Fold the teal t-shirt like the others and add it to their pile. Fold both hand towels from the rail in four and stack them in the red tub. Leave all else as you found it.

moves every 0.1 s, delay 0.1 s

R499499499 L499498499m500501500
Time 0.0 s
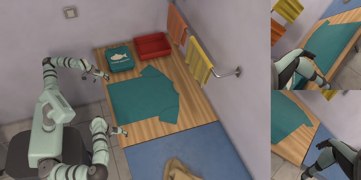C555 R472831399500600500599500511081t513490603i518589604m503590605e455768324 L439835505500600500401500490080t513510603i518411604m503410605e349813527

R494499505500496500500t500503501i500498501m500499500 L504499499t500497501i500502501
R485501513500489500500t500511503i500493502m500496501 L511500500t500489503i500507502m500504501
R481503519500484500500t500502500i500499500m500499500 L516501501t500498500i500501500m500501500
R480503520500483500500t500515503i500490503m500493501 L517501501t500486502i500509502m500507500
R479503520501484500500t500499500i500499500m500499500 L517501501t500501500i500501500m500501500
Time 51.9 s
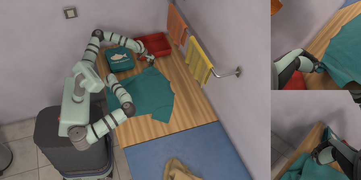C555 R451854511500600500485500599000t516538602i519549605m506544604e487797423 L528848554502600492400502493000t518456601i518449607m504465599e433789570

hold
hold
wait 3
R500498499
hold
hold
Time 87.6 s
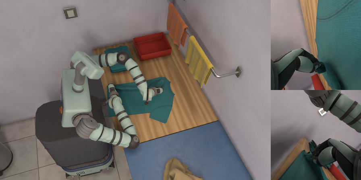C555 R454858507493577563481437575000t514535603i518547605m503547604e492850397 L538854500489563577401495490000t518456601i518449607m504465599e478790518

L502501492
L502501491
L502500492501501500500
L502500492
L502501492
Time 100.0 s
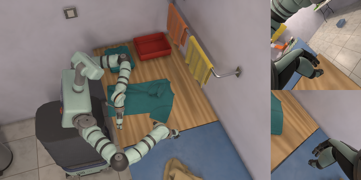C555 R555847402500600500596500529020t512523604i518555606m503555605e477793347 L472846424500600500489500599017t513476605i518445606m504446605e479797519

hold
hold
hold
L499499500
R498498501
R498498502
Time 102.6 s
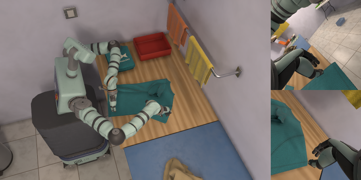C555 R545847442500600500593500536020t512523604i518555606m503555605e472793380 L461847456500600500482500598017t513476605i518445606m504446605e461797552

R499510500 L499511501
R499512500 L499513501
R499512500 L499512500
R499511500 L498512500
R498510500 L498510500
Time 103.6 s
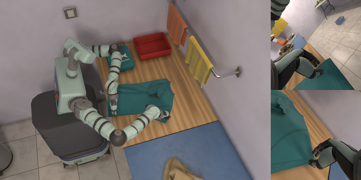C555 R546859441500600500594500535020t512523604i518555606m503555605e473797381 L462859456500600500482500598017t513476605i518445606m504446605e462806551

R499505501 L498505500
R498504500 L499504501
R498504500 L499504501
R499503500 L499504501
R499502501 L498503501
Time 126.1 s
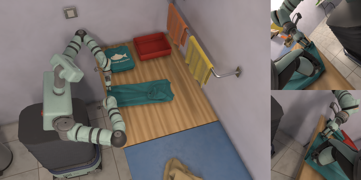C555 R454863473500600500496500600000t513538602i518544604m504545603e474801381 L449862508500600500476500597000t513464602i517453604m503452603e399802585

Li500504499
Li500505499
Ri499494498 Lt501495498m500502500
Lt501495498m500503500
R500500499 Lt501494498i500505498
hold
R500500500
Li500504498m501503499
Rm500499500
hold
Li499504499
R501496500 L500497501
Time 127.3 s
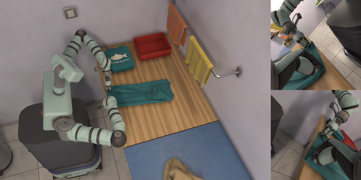C555 R454863473500600500495500600000t512538602i517544604m504544604e474801381 L449862508501600500476500597000t514462602i518455603m504453604e399802585

R502492500 L501493501
R502490500m500499499 L502490500
R501489499 L502489500t500495498i500505498
R501489499 L502489500
R502490500t500497503i500498501m500498502 L502489499m500503499
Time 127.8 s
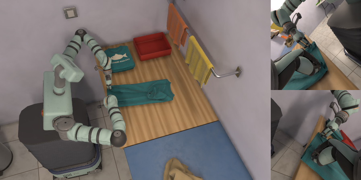C555 R455859473500600500496500600000t512538602i517544604m504544603e474799380 L450859509500600500476500597000t514462602i517455604m504453604e399801585

R502490500 L502489499
R502490500t500499502e499492500 L502490500
R502490500t501500500i500497499m500500499e498486502 L501490500
R501490500t501504499i500495499m500498499e498485501 L501490499
R500493499e498491501
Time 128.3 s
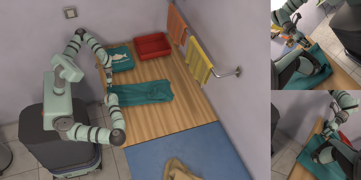C555 R457854473500600500495500600000t512535604i517544606m504543605e473794380 L451854509500600500476500597000t514462602i518455604m504454604e399799585

Re500500499
hold
hold
L500498500
hold
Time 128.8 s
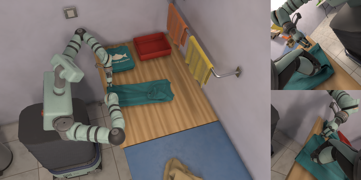C555 R457853473500600500496500600000t512535604i518543606m504542605e472792380 L452853509500600500476500597000t514462602i518455604m504454604e399799584

hold
L499499495
R499499498t501502499i500498499m500501500e499495500 L498500491
Rt501497500i500504500m500505500 L498501491
R498498498t500498500i500503500m500504500 L498501491
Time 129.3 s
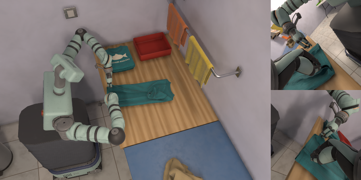C555 R457853473500600500495500600000t512535604i518543606m504542605e472790380 L451853507500600500476500597000t514462602i518455604m504454604e400799584

R498499498t500493500i500509500m500508500 L499502491
R498499498t500497500i500503500m500503500 L499502492
R498499498t500493500i500507500m500507500 L499503493
R498499498t500497500i500502500m500502500 L498504493
Rt500494500i500506500m500506500 L498505494
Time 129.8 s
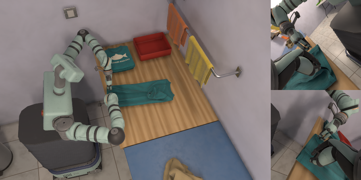C555 R457853472500600500495500600007t512530604i518549606m504549605e472790379 L451855503500600500476500597000t514462602i518455604m504454604e404800583

R499499498t500498500i500502500m500502500 L499506494
R499499498t500495500i500505500m500505500 L499507494
R498499498t500498500i500502500m500502500 L499507495
R498499498t500495500i500505500m500505500 L499503497t500497499i499504499
Rt501498500i500502500m500502500 L499500498i499503499m500502500
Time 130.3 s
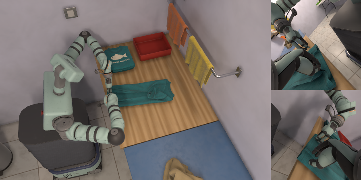C555 R456853472500600500496500600019t512524604i518555606m504555605e472790379 L451859500500600500476500597000t514462602i518455604m504454604e407803582

R498499498t501495500i500505500m500505500 L499498498t499500500i500502499m500501500
Rt500498500i500502500m500502500 L500498498t499505501i500497500m500497500
R499499498t500495500i500504500m500504500 Lt499510502i500494501m500494501
R499499498t500498500i500502500m500502500 Li500495501m500495501
R498499498t500495500i500504500m500504500 L499498498t500510502i500493501m500494501
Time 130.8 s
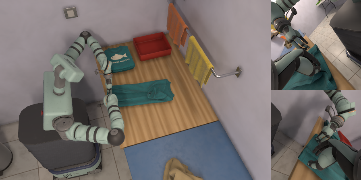C555 R456853471500600500496500600028t513520604i518560606m504560605e472790378 L451859499500600500476500597002t513466603i517452604m504452604e407803582

L499497498t500504501i500497500m500497500
R498499500 L500493498t500504500i500496500m500496500
R498499502 L500489497i500498500m500498500
R498499502 L500488497t500503500i500497500m500498500
R497499502 L500490498m500498500
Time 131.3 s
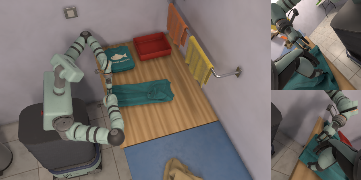C555 R456853471500600500495500600036t513515604i518564606m504564605e472790378 L451857499500600500476500597017t513475604i517446605m504446605e408802582

R497499502 L500492499t500502500i500498500
R498499503 L499494500t500503500i500498500m500497500
R498499503 L499496502t500504500i500497500m500497500
R497499502 L498498504t500503500
R497499502 L496499508t500504500i500496500m500496500
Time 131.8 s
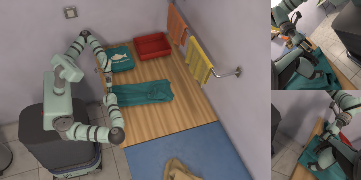C555 R455853473500600500496500600036t513515604i518564606m504564605e472790380 L452854499500600500476500597024t512479604i518443605m504442605e407801582

R498499503 L495499511t500502500i500498500m500498500
R498499503 L494499514t500505500i500495500m500495500
R498499502 L494498515
R498499501 L496498509
L499499502
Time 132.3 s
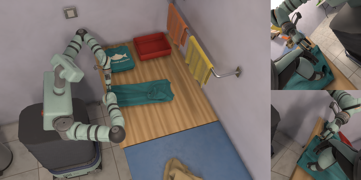C555 R454854474500600500495500600037t513515604i518564606m504564605e473791382 L449854506500600500476500597034t512484604i518437605m504437605e400799584

hold
hold
R499502500t500498500i500502500m500502500 L500501499t501501500i500499500m500499500
R498505502 L501504499t501502500
R499506503t500496500i500504500m500504500 L502506499m500499500
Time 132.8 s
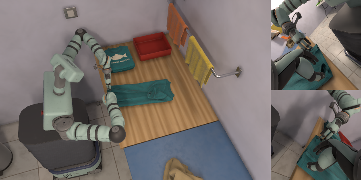C555 R454854475500600500496500600037t513515604i518564606m504564605e473791383 L449854506500600500476500597037t512485604i518436605m504436605e400800584

R499506502t500498500i500502500m500502500 L501506499i500499500m500499500
R498506501t500496500i500504500m500504500 L500506499t500501500i500499500
R498507500 L500507499
R499508499m500502500 L500507499
R500508499 L499508499
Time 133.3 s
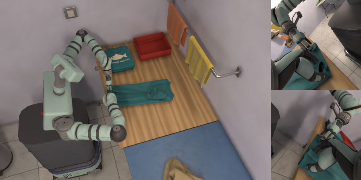C555 R454859476500600500495500600046t512510604i518569606m503569605e474794385 L450858506500600500476500597040t513487604i518435605m504435605e401802584

R499508499 L499509499
R499508499 L499508499
R499504499 L499504499
Lm500499500
hold
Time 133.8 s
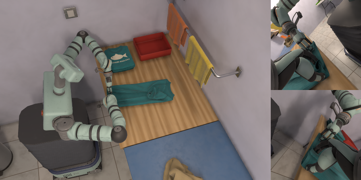C555 R454863476500600500496500600048t512509604i518569606m503569605e475797385 L450862506500600500476500597040t513487604i518434605m504435605e402804584

R499500500
Rt500502500i500498500m500498500
R499500499t501509500i499496500 L499501500t500492499i500505499m500502500
Rt501517498i499490499m500495499 Lt501483497i500511498m500505499
Rt502523496i499486498m500493499 Lt502477495i500514497m500507498
Rt501520496i500486498m500491499 Li500512498m500508499
R500500498t501509498 Lt501490498m500507500
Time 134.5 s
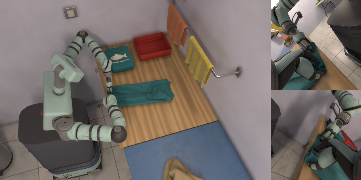C555 R454863476500600500495500600029t513523603i517563605m503565604e475797385 L450863506500600500476500597021t513474602i518443604m503437604e402804584

Rt500500501i500495499m500495500 L498500500t500499501i500502501
Rt500496501i500498500 Lt499502502i500500501
R499500498t499492502i500501500m500500501 L499500500t499507502i500497501m500500501
Rt499487502i500505501m500502501 Lt499512502i500494501m500498501
Rt499487502i500506501m500503501 Lt499513502i500493501m500497501
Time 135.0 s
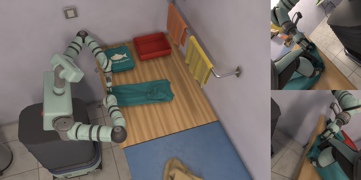C555 R454863476500600500495500600017t514529602i517557604m503560604e475797385 L450863506500600500476500597012t514469602i518447604m503442604e401804584

Ri500506501m500503501 Lt499511502i500493501
Rm500503501 Lt499509501i500494501m500497501
Ri501505501 Lt500506501i500495501m500497502
Lt500502500i500495501m500497502
Rt500504500i500499500m500500501 Lt501495500i500501500m500499501
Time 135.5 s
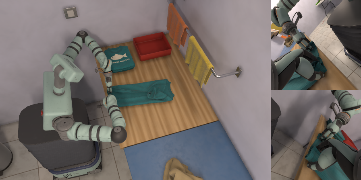C555 R454863476500600500496500600034t512516604i517562605m503562605e475797385 L450863506501600500476500597031t512484604i518441605m503441604e401804584

R500500499t501512498i500494499m500497499 L499501500t501485498i500507499m500502500
R500500498t502519496i500489498m500494499 Lt502478495i500512497m500505499
Rt502519495i500487497m500493498 Lt502478493i500513496m500506498
R499500499t501509497i500492498 Lt501488496i500508498m500505499
Rt500502500i500497500m500496500 Lt500497499i500503499
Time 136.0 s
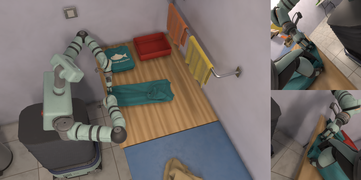C555 R454863475500600500496500600013t514531602i518555604m503559604e474797384 L450863506501600500476500597008t514467601i518449603m503443604e401804584

Rt499496502i500500501m500499501 Lt500500501i500503500m500502501
R499499498t499489504i500503502m500500502 Lt500498500i500504500m500503501
Rt499495502i500501501m500501501 L499500501t501492497i499508498m500505500
Rt500504499i500496499m500497499 Lt501493497i499507498
Rt501509498i500494499m500496499 Lt500496499i500504499m500503500
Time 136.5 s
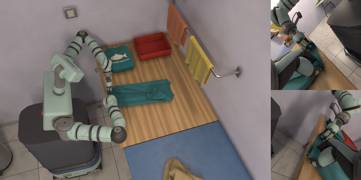C555 R454863475500600500496500600018t513526604i518555605m503558605e474797384 L450863507501600500476500597007t514467602i518449604m503446604e401804584

Rt501509498i500494498 L499500501i500505499m500502500
R500500498t501508497i499493498m500496499 Lt501492498i500507498m500503500
Rt500505498i499494498 Lt501493498
Rt500502500i500496499m500498500 Lt500495498i500506498
Rt500502500i500496499m500498500 Lt500494498i500507498
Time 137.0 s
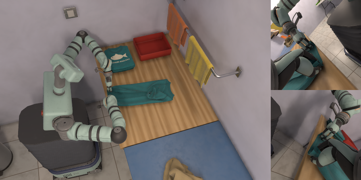C555 R454863475500600500495500600007t514534602i517552604m503555604e474797384 L450863507500600500476500597005t514466602i517449604m503448604e401804585

Rt501509497i500491497m500496499 Lt501488495i500511496m500506498
R499500498t501514494i499488496m500493498 L499500501t501486494i499512496
hold
R500500498i499488496 L498500501
R500500498t501512495i500488496
Li500513495m501506498
R500500497t501513494m501494498 L499501501
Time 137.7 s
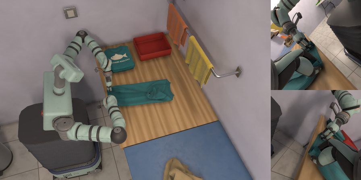C555 R454863475500600500495500600004t514536602i517551604m503553604e474797384 L450863507500600500476500597004t513465602i517449605m503448604e401804585

Ri500487495 Lt502486494
L499500501m500506498
hold
Ri499487496
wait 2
R500496498 L500497501
R501492498m500493498 L501492501
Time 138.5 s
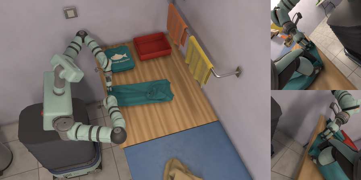C555 R455863474500600500495500600004t514536602i518551605m504553604e474797383 L450863507500600500476500597004t514465602i518449605m504448604e400804585

R502489499t501513494i499487495 L502490501m500506498
R502488499 L502489501
R501489499t501514494 L501488501m500506498
R502489499 L502488500
R503489499 L502489500
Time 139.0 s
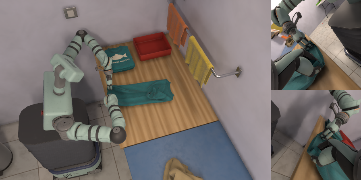C555 R456858475500600500495500600003t514536602i518551605m504552605e473794383 L451858508500600500476500597004t514465602i518449605m503449604e400802585

R502489499i499486495 L502489500
R502489499 L502489500
R502490499 L502489501
R501493499
Li499514495
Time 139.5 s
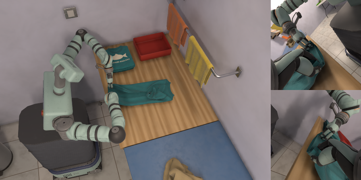C555 R457853475500600500495500600003t514536602i519551605m504552605e473790382 L453853508500600500476500597004t514465602i518449605m503449604e401800584

L499498500
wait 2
Lt501485494
R499497498500501500500 L499497500500499500500m500506498
R499491498500503500500 L499491500
R499484498500504499500 L499484501500498500500
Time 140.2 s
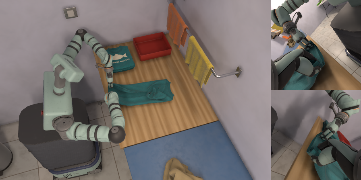C555 R457852475500600500497500600003t514536602i519551605m504552605e472790382 L453852508500600500475500597003t513465603i517449605m503450605e400800584

R500481497500505499500 L499480501e498489499
R500481497500505500500 L499480501501498500500t502484493i500515494
R499481497500505501500 L499481501501498500500m501506498
R500481498500505500500 L499481501500498500500
R500482498500505500500m500493497 L500481501500498500500
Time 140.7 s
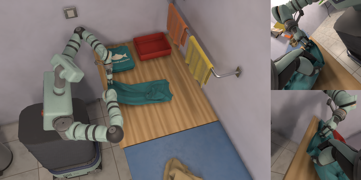C555 R458843474500600500506500600003t513536602i519551605m504553605e471785380 L453843508500600500472500596003t513466603i517449605m503450605e399795584

R500482497500505500500 L499482501500498500500
R500482497500505500500 L499482501500498500500
R500482498500505500500 L500482501501498500500
R500483498500504500500 L500482502501498500500
R500483497500504500500 L500483502500498500500
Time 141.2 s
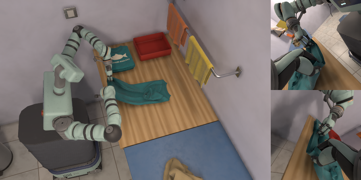C555 R458834474500600500514500599003t513536602i519550605m504553605e468780379 L453834509500600500468500595003t514465603i517449605m504450605e397792584

R500483497500505500500 L500483502500498500500
R501483497500505500500 L500483501500498500500
R501483497500504500500e494489498 L499483501501498500500
R501483497499504500500e494488498 L500483502501498500500
R501484497499505500500e496493500 L500483502500498500500
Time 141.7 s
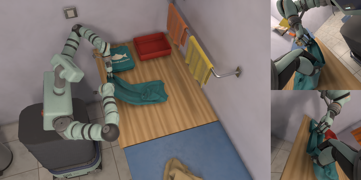C555 R459825473500600501522499598003t513536602i519550605m504553605e466775377 L454825510500600500464500593002t514465603i517449605m504450605e396789583

R501484498500505500500e497495499 L501484502500498500500m500506497
R502485497500505500500 L501485502
R502486497500504499500 L501485502501498499500
R502487497500504499500 L501487501
R502488497500504500500 L501488501500498500500
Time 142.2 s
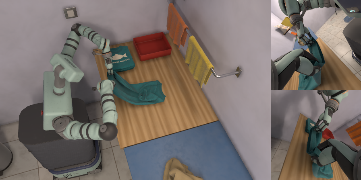C555 R460818473500600500530499595004t512536602i519551605m504554605e463771377 L455818510500600500461500592002t514465603i517449605m504450605e396786583

R502489497500504500500 L501489502
R502489498499504500500 L502489502501499500500
R502489498499503500500 L502489501501499500500
R503490497500503500500 L502489502
R504490497500504500500 L502490502500498500500
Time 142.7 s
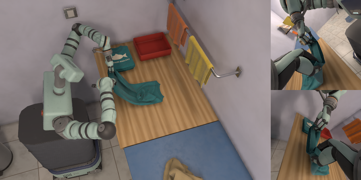C555 R461813473500600500536500593004t512536602i519551605m504553605e462768377 L456813511500600500459500591002t514465603i517449605m504450605e397785582

R503491498500504500500t503515493 L502491502
R503492498500503500500 L503491502501499499500
R504492498499503500500 L503492502501498499500
R504492498499503500500 L503493502
R503494498500503500500 L503493502
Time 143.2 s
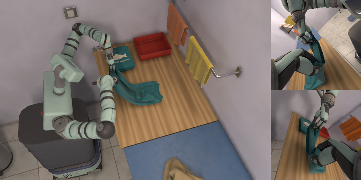C555 R464809473500600500541500591004t511536602i519551605m504553605e461766377 L458809511500600500456500590002t514465603i518449605m504450605e399784581

R502496498 L502495502501499500500
Lm500507497
hold
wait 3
B502500500
B510500500
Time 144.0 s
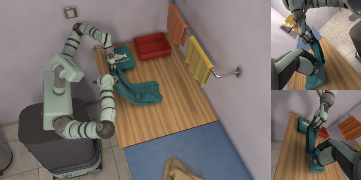C555 R465808473500600501543500590004t511536602i519551605m504553605e461766377 L460808512500600500455500590002t514465603i518449605m503450605e400784581

B524499500
B536498500
L506502502500500501500 B545498501
L503500501 B548498501
B545499500
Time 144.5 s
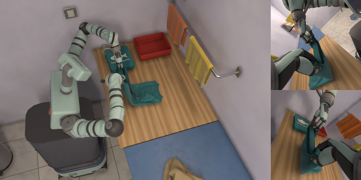C555 R479808476500600501543500590004t511536602i519551605m504553605e476766380 L474808514500600500455500590002t514465603i518449605m503450605e414784583

B536499500
B524499500
B510499500
hold
hold
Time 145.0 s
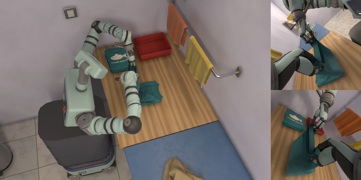C555 R497808479499600501543500590004t511536602i519551605m504553605e492765383 L491808517500600499455500590002t514465603i518449605m503450605e430783586

hold
hold
hold
hold
hold
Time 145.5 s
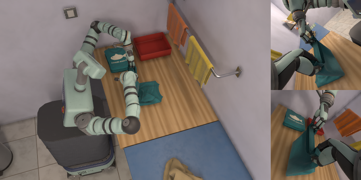C555 R496808479500600501543500590004t511536602i519551605m504553605e492766383 L490808517500600499455500590002t514465603i518449605m503450605e430784586

hold
hold
R500499499500500500500 L500499499500500500500
R501500499 L501500499
R509504499500501501500 L509503501500500501500
